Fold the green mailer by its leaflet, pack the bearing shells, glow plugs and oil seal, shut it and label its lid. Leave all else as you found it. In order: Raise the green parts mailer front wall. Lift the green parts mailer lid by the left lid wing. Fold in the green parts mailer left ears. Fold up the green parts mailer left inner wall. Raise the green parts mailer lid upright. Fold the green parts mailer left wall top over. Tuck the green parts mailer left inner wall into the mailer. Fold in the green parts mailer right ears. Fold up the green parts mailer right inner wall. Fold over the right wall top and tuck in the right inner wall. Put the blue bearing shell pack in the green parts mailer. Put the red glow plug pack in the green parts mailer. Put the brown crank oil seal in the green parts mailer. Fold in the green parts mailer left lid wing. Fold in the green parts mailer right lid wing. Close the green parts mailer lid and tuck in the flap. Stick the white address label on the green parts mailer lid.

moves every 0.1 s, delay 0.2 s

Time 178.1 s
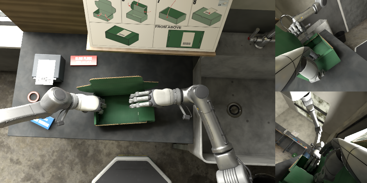C578 R503739289421561494439421496069t511504634i525589635m506589635r489589631e586714216 L456765287507600501400507497003t517458632i529439635m506439634r489439631e376658253

R522500502500499492500i500505500m500505500r500505500 Lt504466482
R521506502501499492500t499496500i500505500m500505500r500505500 Lt504466483
R518511502501500493500t500498500i500504500m500504500r500504500 Lt504466483
R514517501501500493500t500501501i500504500m500504500r500504500 Lt504466483
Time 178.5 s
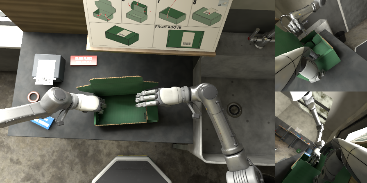C578 R512737289428569494431428496080t510498633i525595635m506595635r489595631e593710216 L456765287507600501400507497003t517458632i529439635m506439634r489439631e376658253

R512521500501500493500t501504501r500503500 Lt504466482
R508523500500500494500t501504501 Lt504466482
R504522500500500496500 Lt504466483
R496508499500500499500t500502500 Lt504466483
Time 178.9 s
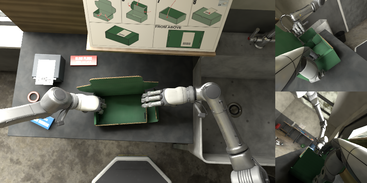C578 R519744290436576495424436495086t510498633i525600635m506600635r489601631e596708216 L456765287507600501400507497003t517458632i529439635m506439634r489439631e376658253

R489493499500500502500e499500503 Lt504466483
R485485499500500506500e496501502 Lt504466482
R484482498499500511500 Lt504466482
R485485498499500513500 Lt504466482
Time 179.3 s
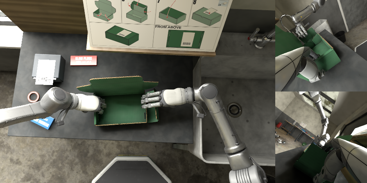C578 R518749290438578495422437495083t510501634i525600635m506600635r489601631e595709216 L456765287507600501400507497003t517458632i529439635m506439634r489439631e376658253

R488490499499500512500 Lt504466483
R491494499499500510500 Lt504466483
R493496499499500508500 Lt504466483
R496497499500500505500 Lt504466482
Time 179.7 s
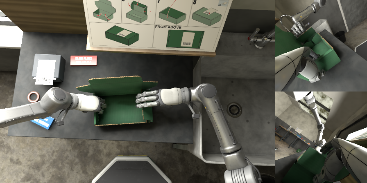C578 R511742289425566494434425495084t510500634i525600635m506600635r489601631e590711216 L455765287507600501400507497003t517458632i529439635m506439634r489439631e376658253

Rt500502501 Lt504466482
Lt504466482
Lt504466483
Lt504466483
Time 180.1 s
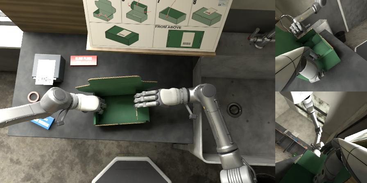C578 R509741289420560494440420496084t510500634i525600635m506600635r489601631e588713216 L455765287507600501400507497003t517458632i529439635m506439634r489439631e376658253

Rt500499500i500499500m500499500r500499500 Lt504466483
R501500499499501503500t500503500i500498500r500496500 Lt504466482
R502500499499501505500t500507500i500496500m500498500r500494500 Lt504466482
R503502499500500504500t500507500m500498500r500495500 Lt504466483
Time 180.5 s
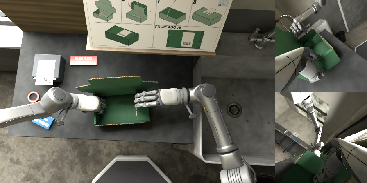C578 R509741289420560494440420496084t510500634i525600635m506600635r489601631e588713216 L455765287507600501400507497003t517458632i529439635m506439634r489439631e376658253

R502502499500500502500t500507500i500496500m500497500r500496500 Lt504466483
R501502500t500506500i500496500m500496500r500496500 Lt504466483
R501502500t500506500i500496500m500496500r500496500 Lt504466482
R501502500t500506500i500496500m500496500r500496500 Lt504466482
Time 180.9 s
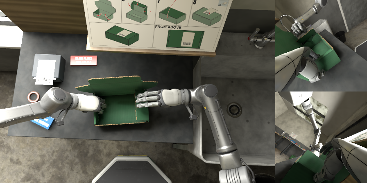C578 R510741289417556495444417497075t511505634i525595635m506597635r489594631e587713215 L455765287507600501400507497003t517458632i529439635m506439634r489439631e376658253

R502502499t500506500i500496500m500496500r500496500 Lt504466482
R502502499t500506500i500496500m500496500r500496500 Lt504466483
R502502499t500506500i500496500m500496500r500496500 Lt504466483
R501502500t500506500i500496500m500496500r500495500 Lt504466483
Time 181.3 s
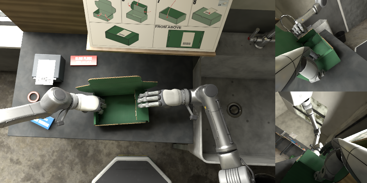C578 R511742289417556495444417497065t512510634i525590635m506592635r489589631e586713215 L455765287507600501400507497003t517458632i529439635m506439634r489439631e376658253

R501502500t500506500i500496500m500496500r500495500 Lt504466482
R501502500t500506500i500496500m500496500r500496500 Lt504466482
R501502500t500506500i500495500m500496500r500496500 Lt504466483
R501501500t500506499i500495500m500495500r500496500 Lt504466483
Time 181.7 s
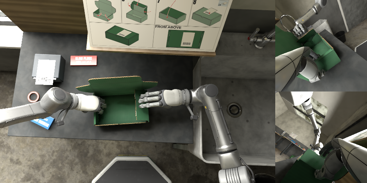C578 R512743289417556494444417497055t513516634i525585635m506587635r489584631e586713216 L455765287507600501400507497003t517458632i529439635m506439634r489439631e376658253

Rt500506499i500495500m500495500r500496500 Lt504466483
R500500499t500501500i500501500m500499500r500502500 Lt504466482
Rt500499500 Lt504466482
Rt500498500 Lt504466482
